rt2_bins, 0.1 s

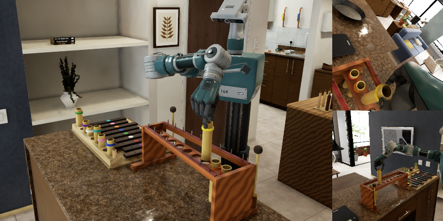R 598 88 297, 0 0 -100, 100 2 0, 15, tips 15 26 124, 15 67 125, 7 45 62, -10 43 56, -22 42 51. Base. Camera 1519 431 663, -83 -45 -32, -48 88 1

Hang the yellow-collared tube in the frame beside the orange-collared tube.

0 128 128 125 129 127 128 254 128 128 128 128 128 128 128 128 128 128 128 128 128 128 128 128 128 128
